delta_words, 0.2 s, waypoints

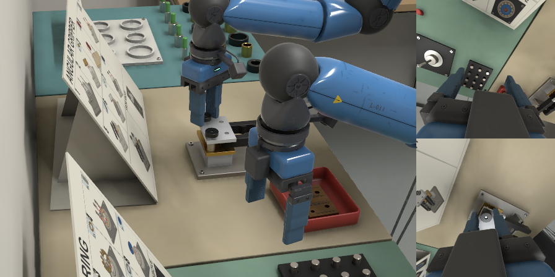R 18 678 1190, 0 100 0, 65 0 76, 35. L 116 607 789, 0 100 0, -45 0 89, 94. Base. Camera 770, 2 52 85, 100 -4 0

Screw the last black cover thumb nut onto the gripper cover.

R down 1 ccw 27 B500500500
